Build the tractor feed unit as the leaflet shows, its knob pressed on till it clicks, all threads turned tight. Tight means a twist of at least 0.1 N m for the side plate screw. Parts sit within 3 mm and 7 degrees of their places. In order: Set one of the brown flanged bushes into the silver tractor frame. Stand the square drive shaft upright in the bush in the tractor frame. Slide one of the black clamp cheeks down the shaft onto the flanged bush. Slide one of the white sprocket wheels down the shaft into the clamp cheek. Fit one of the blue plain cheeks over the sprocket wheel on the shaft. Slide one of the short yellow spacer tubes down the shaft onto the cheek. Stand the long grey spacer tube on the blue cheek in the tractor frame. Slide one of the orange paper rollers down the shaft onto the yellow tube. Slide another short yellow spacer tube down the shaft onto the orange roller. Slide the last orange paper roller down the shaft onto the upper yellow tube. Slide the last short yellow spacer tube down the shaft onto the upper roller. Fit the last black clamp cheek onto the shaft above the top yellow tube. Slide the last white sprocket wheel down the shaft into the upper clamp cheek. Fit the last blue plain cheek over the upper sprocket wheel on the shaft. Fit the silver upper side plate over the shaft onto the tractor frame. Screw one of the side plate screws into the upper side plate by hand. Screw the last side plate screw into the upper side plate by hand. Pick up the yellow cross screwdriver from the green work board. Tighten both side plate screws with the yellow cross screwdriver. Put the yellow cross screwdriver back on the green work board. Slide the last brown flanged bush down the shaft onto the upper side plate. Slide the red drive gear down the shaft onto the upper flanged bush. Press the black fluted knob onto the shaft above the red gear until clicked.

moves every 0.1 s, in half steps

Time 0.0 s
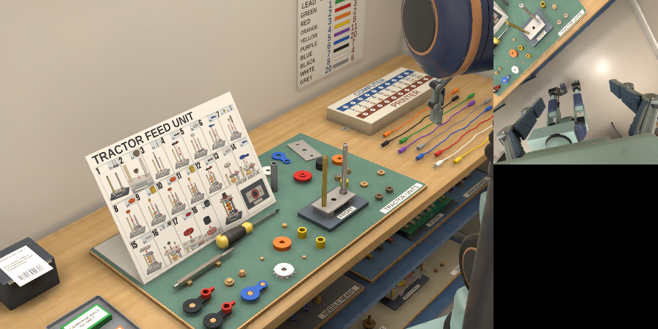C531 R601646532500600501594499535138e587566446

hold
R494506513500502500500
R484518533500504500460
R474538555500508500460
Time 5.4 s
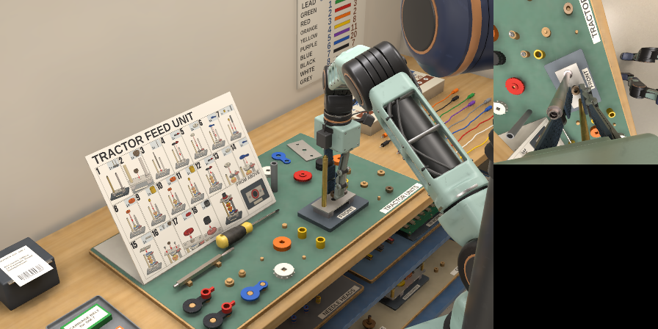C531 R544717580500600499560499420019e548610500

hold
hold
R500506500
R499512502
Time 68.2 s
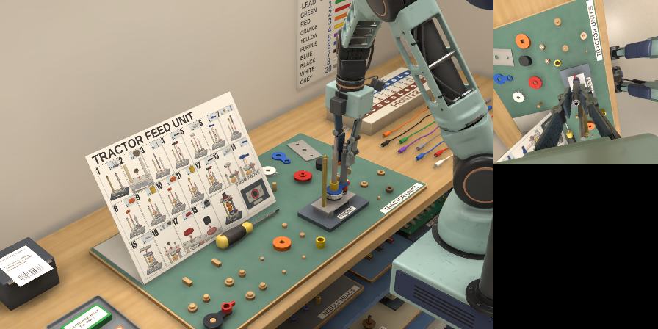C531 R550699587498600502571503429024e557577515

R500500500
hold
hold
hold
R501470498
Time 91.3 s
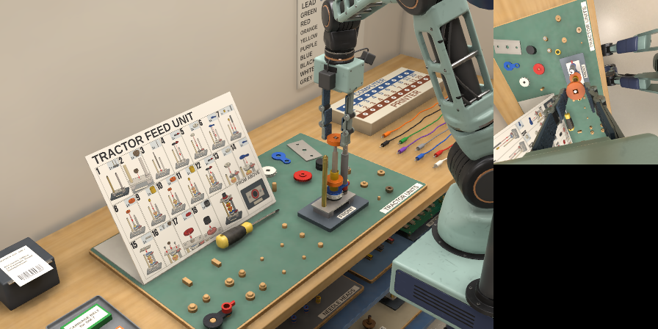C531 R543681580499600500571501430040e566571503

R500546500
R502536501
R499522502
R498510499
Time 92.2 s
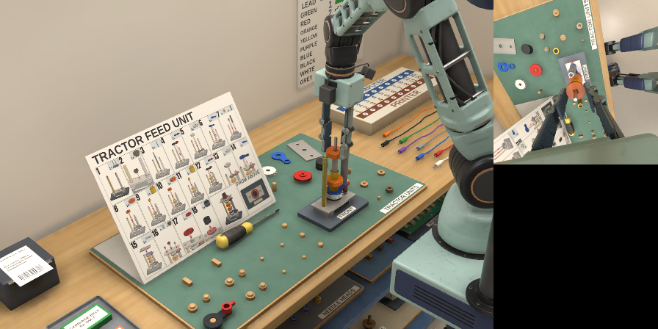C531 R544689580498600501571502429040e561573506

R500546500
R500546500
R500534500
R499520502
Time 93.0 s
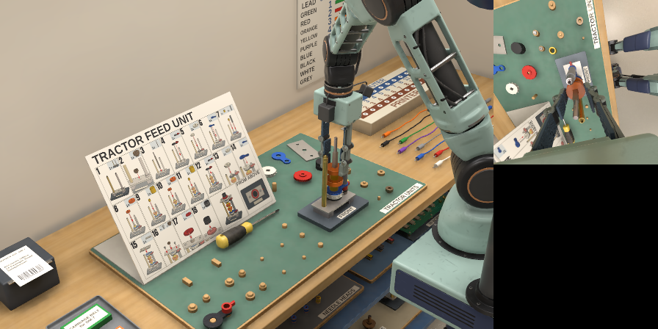C531 R543699580499600500571501429040e555577510

R500502500500500500513
hold
hold
hold
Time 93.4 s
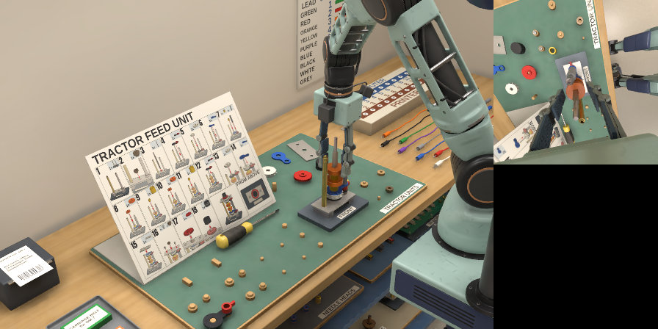C531 R544700580499600500571501429053e555577510

hold
hold
R500472500
R500444500500500500481
R500432500e531482473
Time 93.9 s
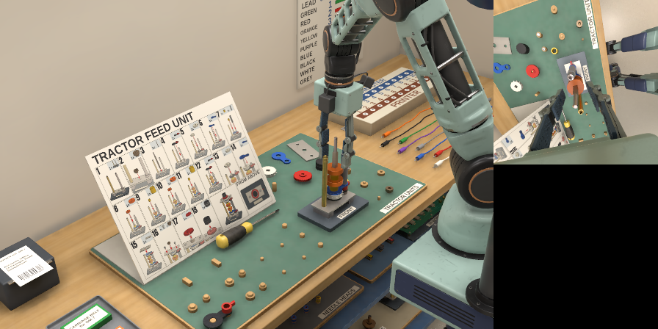C531 R544691580499600500571501429050e559575508

R503436503
R514464515498494499500
R528498529498488499500
R539538547500478500500
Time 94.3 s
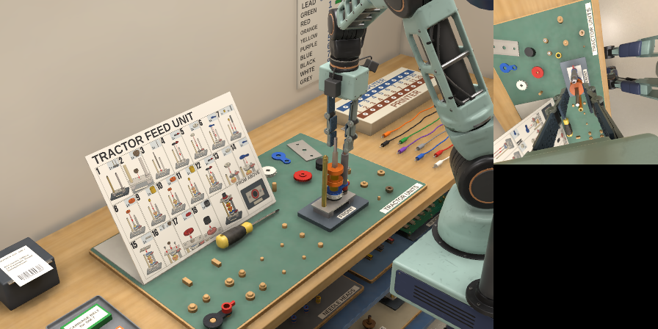C531 R548687584499600500575500434034e562573508

R543564558500470500500
R539582565500464500500
R528588566502460501500
R513592561503460500500
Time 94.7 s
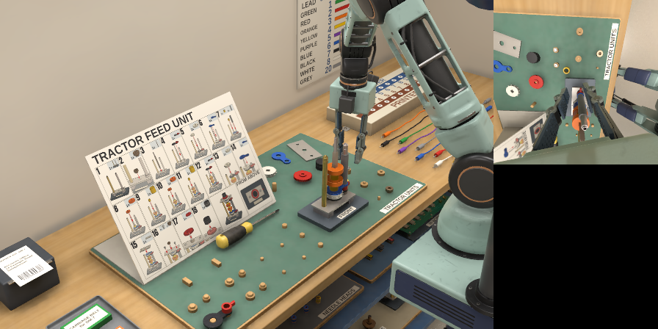C531 R555704598500600499590500457034e555582525

R502592557503464500500
R492576546503472500500
R490552531502484501500
R493526515502492501500
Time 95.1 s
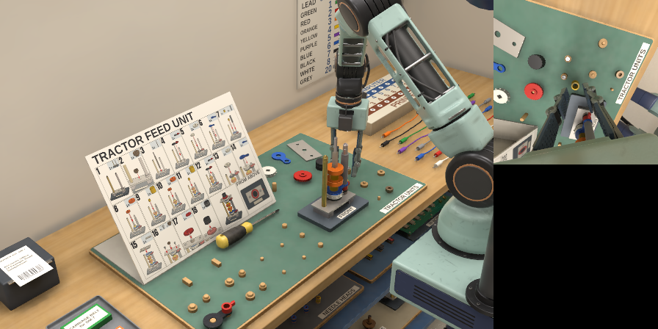C531 R554719607500600499597500474034e550592540

R497508503
hold
hold
hold
hold
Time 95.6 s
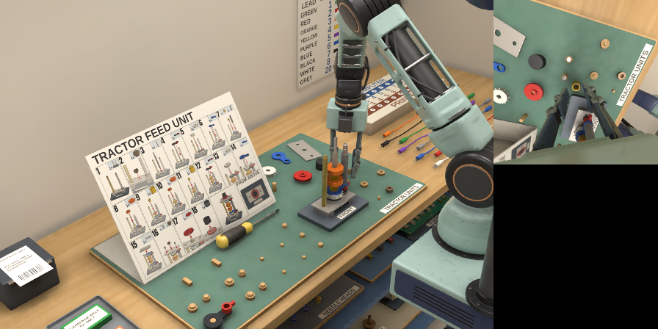C531 R554720607500600500597500475034e550593540

R500516500
R500532500
R500534500
R502522501
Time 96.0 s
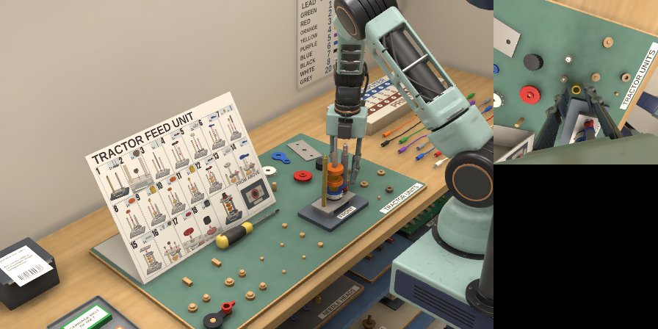C531 R554725607500600500597500475034e549595543

R502510501
hold
R498500499
R498500499500500500465
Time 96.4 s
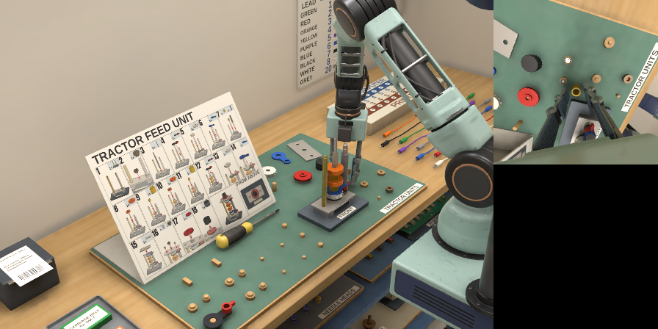C531 R554726607500600500597500475034e549596544

hold
hold
hold
hold
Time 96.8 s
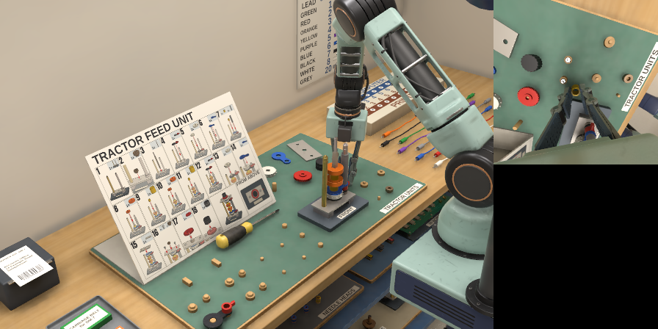C531 R554726607500600500597500475020e549596543

hold
hold
hold
R500470500500502500500e499488483
R500436500500504500500e503472466
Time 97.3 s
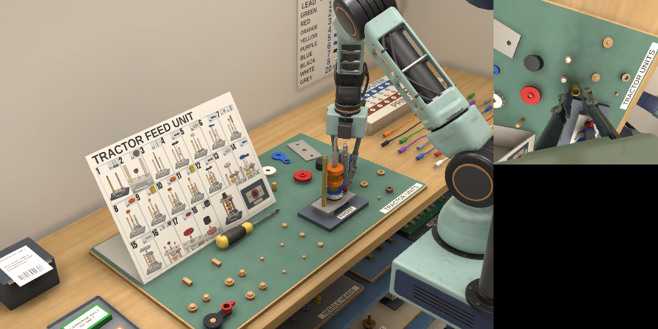C531 R554722607500600500596500474019e549595542

R500404494500512500500
R496388489500522500500
R491382479498530499500
R488384468498532499500
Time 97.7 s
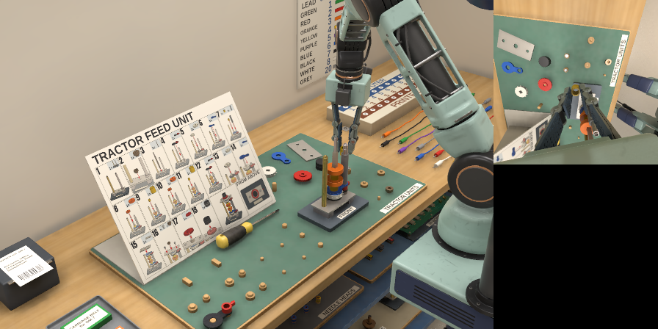C531 R552697604499600500590501457019e553584529

R484390454498534499500
R478398439498536499500e533456418
R471410426498534499500e542458414
R468428417498530499500e553462422
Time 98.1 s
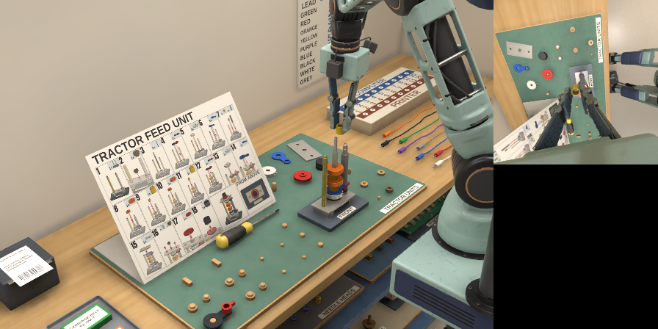C531 R547676590499600501577501436019e562574511

R475460428498520499500e548474444
R480486446498514499500
R489500472
R496502489
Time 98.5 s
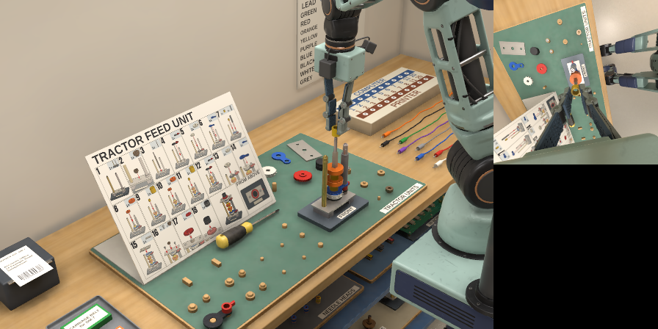C531 R544673580500600501571501429019e570570503

hold
hold
R499514502
R499528502
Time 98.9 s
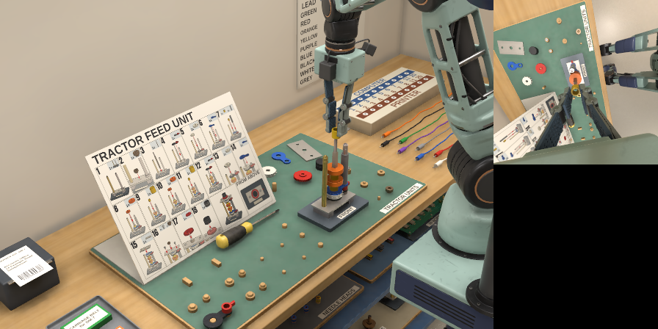C531 R544675580500600500571501429019e570570503

R500542500
R501550498499500502500
R500544503
R500536503
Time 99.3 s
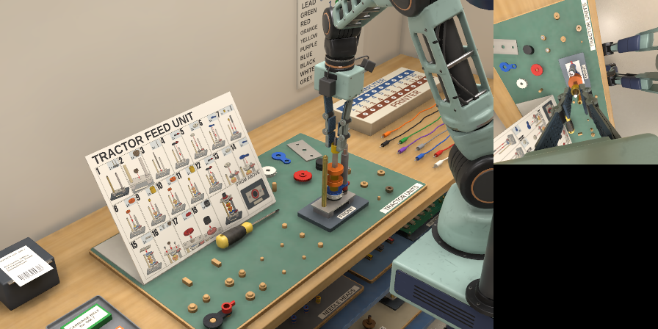C531 R544685580499600500571500429019e564572505

R498540499
R500548500
R500542500
R500526500
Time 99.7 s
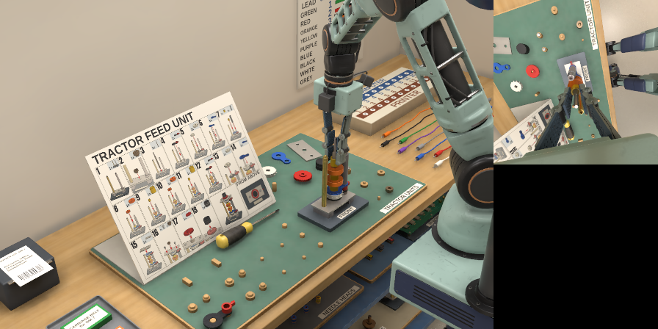C531 R544694580499600500571500430019e559575508

hold
hold
R500502500
hold
R500502500500500500513
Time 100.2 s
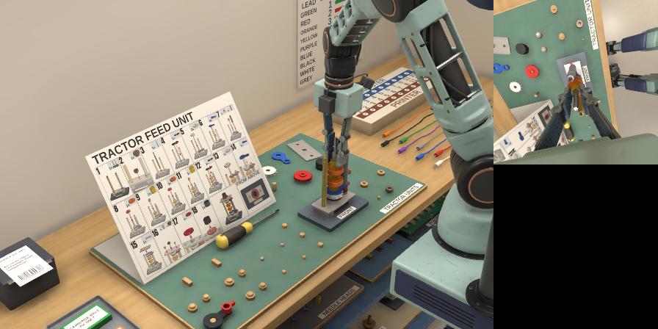C531 R544694580499600500571501429019e558575509

hold
R500500500
hold
hold
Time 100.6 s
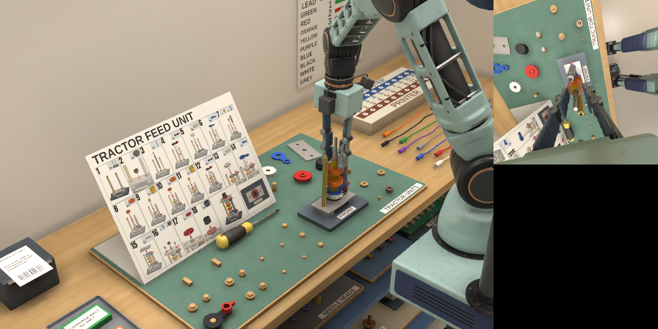C531 R544694580499600500571501429033e558575509

hold
R500472500
R500440500
R500424500500500500503
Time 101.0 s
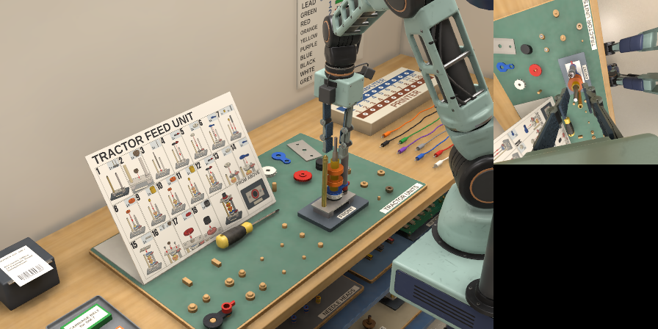C531 R544686580499600500571501429033e562573507

R498424499e538482477
R489448485
R478480468
R459506444
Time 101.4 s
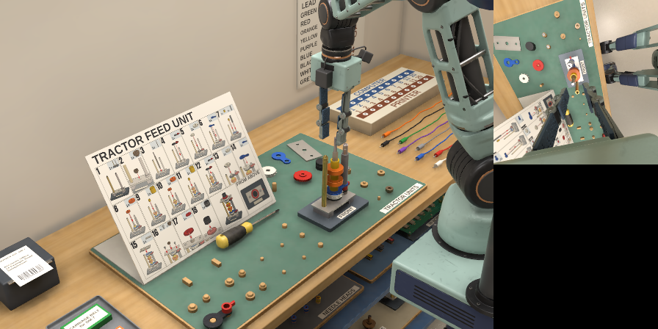C531 R540677575499600500571501429036e569570502

R443520419
R435528407
R433534406
R432536407498502499500e479506463
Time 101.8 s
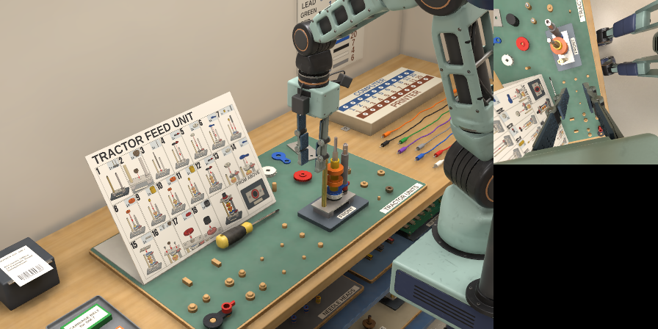C531 R526684556499600500571501429036e572569495

R432538405e470512458
R432538405e470514458
R433538409
R432540407
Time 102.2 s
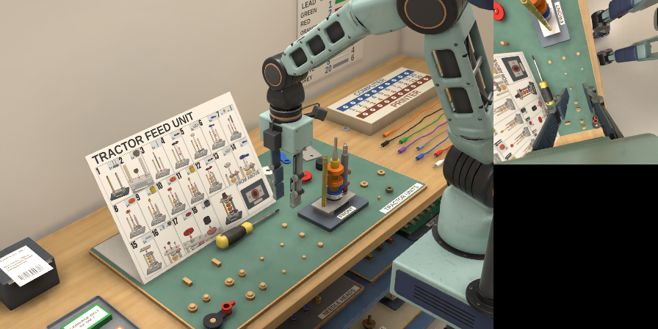C531 R511692535500600500570500429036e564572486

R432542407
R433544409
R435546407
R433548409
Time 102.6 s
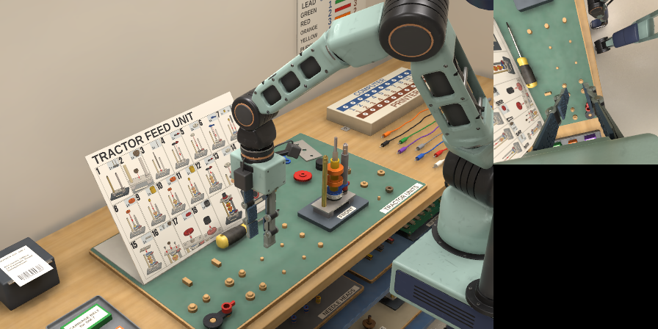C531 R496702514500600500570500429036e555579476

R435550410
R437552414500500500500e455548448
R441554418e455552451
R455552438499502502500e465544467
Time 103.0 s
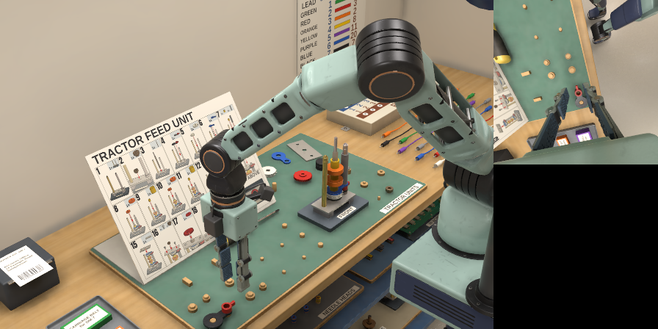C531 R483714496501600501570500429036e545589465

R473544464
R488524487
hold
R499498502
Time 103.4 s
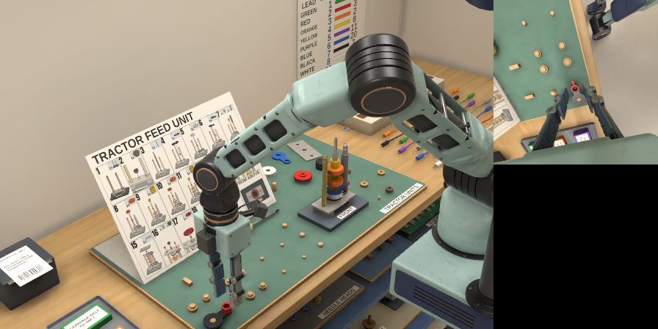C531 R480718493500600500570500428036e542594463

hold
R498502499
R497518500500498500500
R493532502500496500500
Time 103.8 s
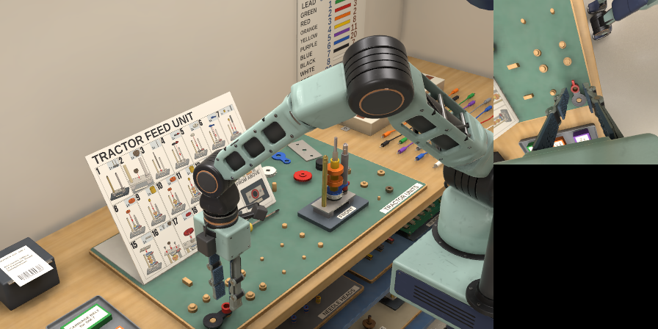C531 R480721493500600500571500429036e541594463

R494532500
R497522500
R500510500
hold
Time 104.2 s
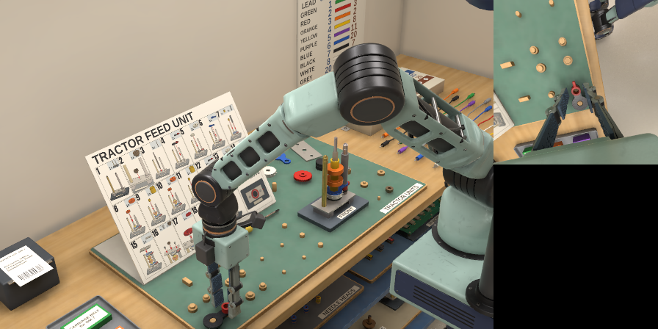C531 R479725493500600500571500430036e538597463

R500500500
R500500500500500500464
hold
hold
hold
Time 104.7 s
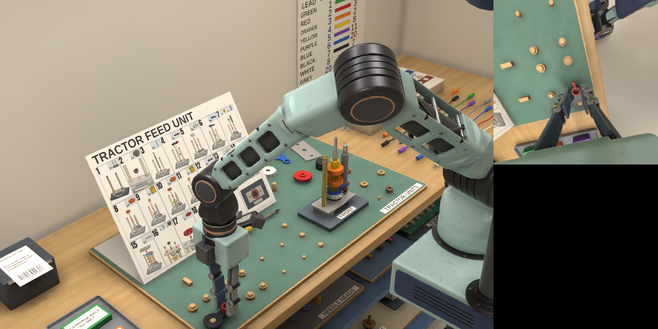C531 R479725493500600500571500430020e538597463

hold
hold
hold
hold
R500474500
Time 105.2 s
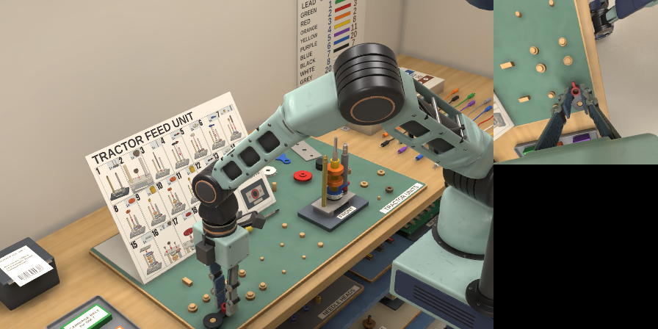C531 R479725493500600500571500430020e538597463

R503448505
R517428523
R533422544
R546424560
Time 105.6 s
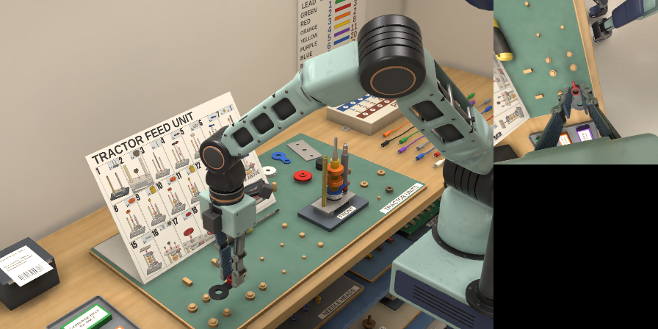C531 R484709500499600500571500430020e546588466

R555430571
R560438578e548456536
R562444582
R563448583
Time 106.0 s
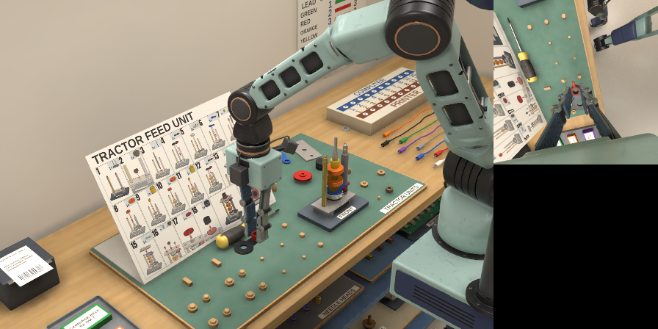C531 R497695517499600499571500430020e557578475

R562452585
R563456586
R563458586
R565460587503500500500
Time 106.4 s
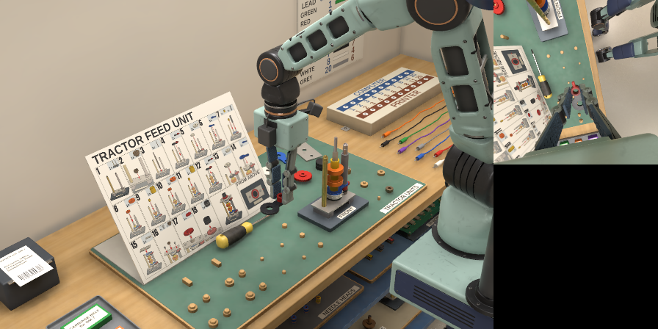C531 R511686536499600500571500430020e568571486

R567462588e538484535
R565464587
R563468586
R567470588
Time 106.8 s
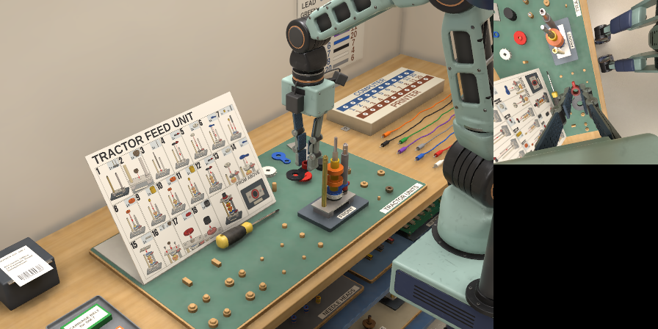C531 R526678555499600500571501430020e576568494

R567470591
R565474590
R567478591
R565484587
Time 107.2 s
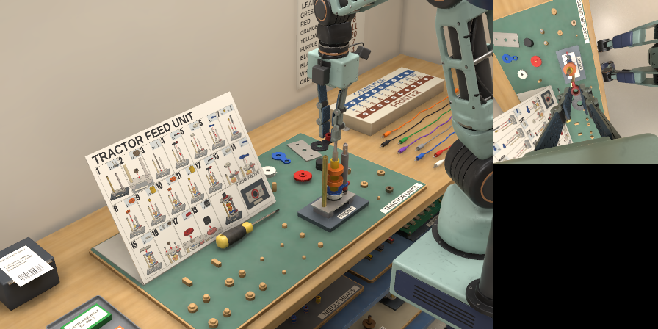C531 R541673575499600500571500430020e575568500

R562492585
R545506562
R529514540502500501500
R513510519
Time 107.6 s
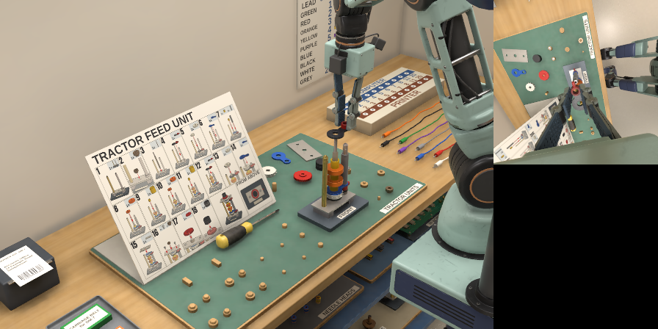C531 R550674587499600500571501430020e568571506

hold
hold
hold
hold
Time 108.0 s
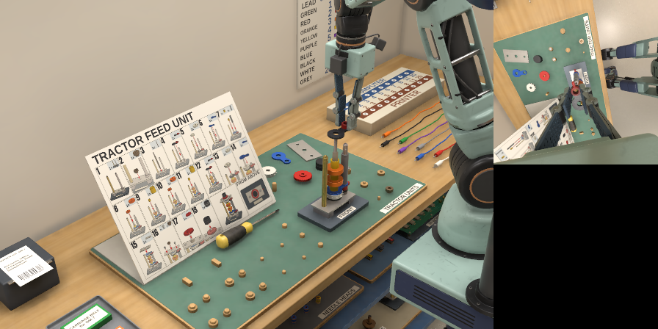C531 R550674587499600501571501430020e568571507

R501512498501500496500
R501524498502500494500e474510499
R500540500
R500548500
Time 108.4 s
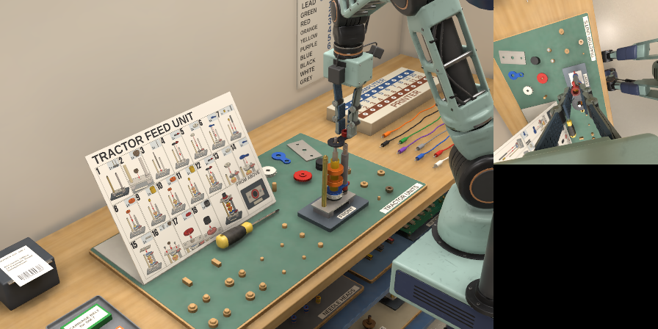C531 R550680587502600502571500430020e564572507

R502538501
R498520499
R500508500
R500506500
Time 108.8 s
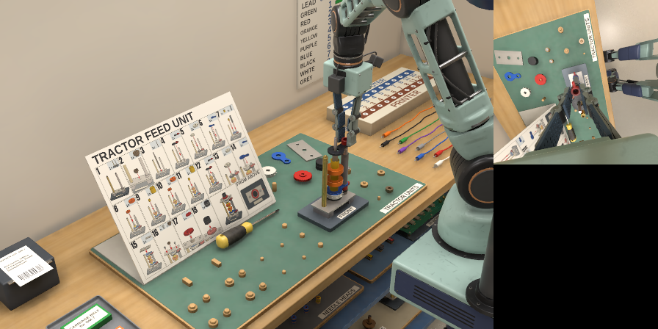C531 R550685587502600502571500430020e561574508

hold
hold
hold
R500514500500502500500
R500528500
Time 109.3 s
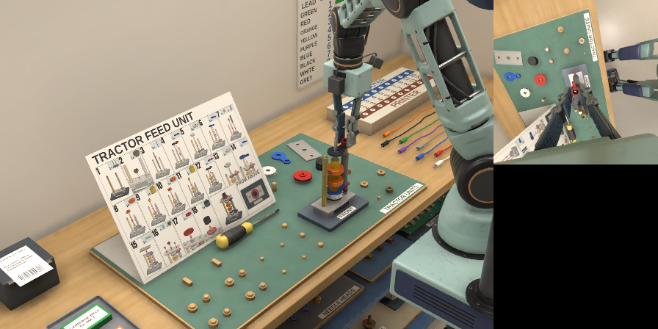C531 R550686587502600502571500429020e560574509

R500528500500502500500
R500516500
R500508500
hold
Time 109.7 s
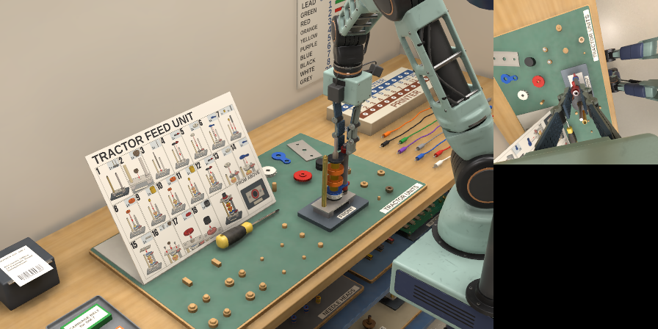C531 R550690587502600502570500429020e558575510

hold
R500502500501500498513
hold
hold
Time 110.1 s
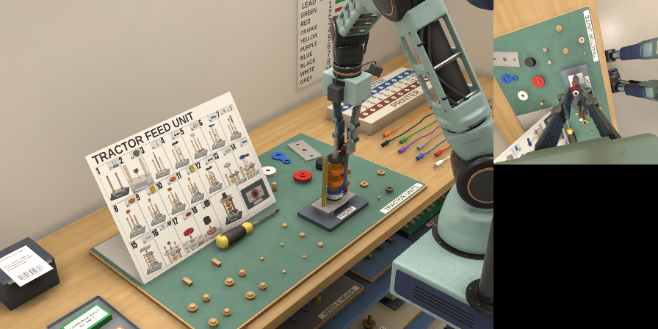C531 R550690587502600502570500429020e558575510

hold
hold
hold
hold
hold
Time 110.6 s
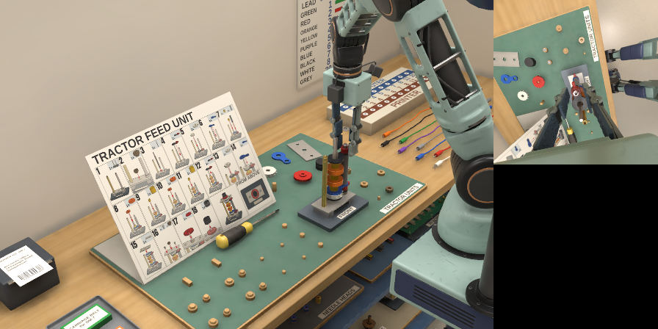C531 R550690587502600502570500429033e558575510

hold
hold
R500476500
R497450500499498502528
R489444509499492502500
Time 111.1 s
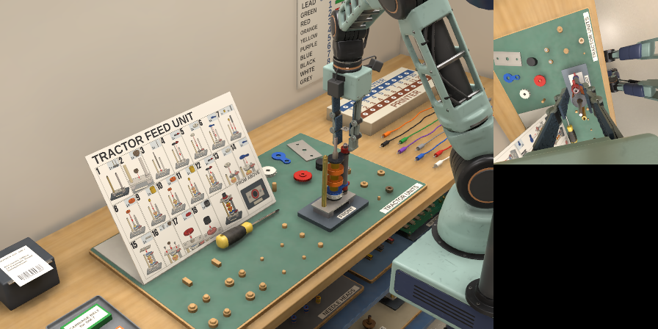C531 R550685587502600502570500429036e561574508

R477454520500488500500
R458478537500482500500
R440502549499476502500
R431528559499470502500
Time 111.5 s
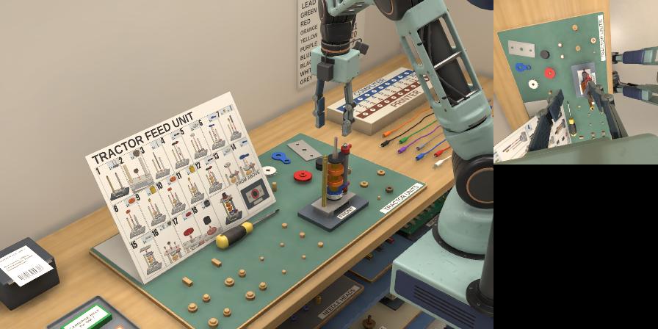C531 R542679594501600502579500439061e557577513

R428546562500466500500
R430556561499464502500
R430562561500462503500e450562565
R434566559500460503500e456564560
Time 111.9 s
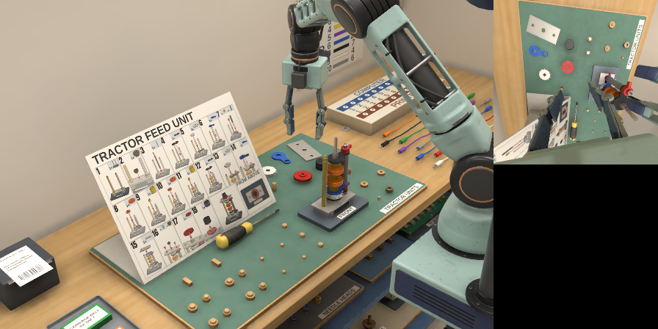C531 R526691608501600501593499463061e544590527

R435568555500460503500
R438572555500462503500
R439576553500464503500
R443578548502466501500
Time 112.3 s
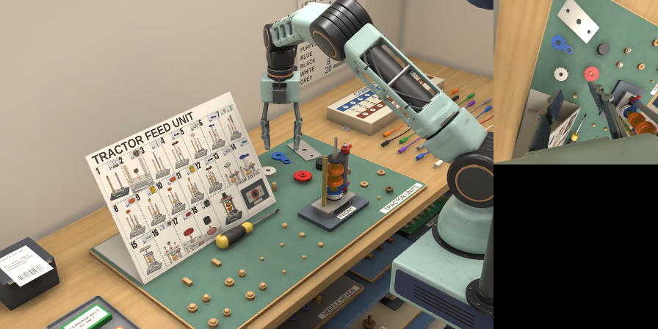C531 R512706619501600499600499491061e538606541

R450578544503470503500
R466566531503480503500
R480550520502488501500
R489526509502494501500
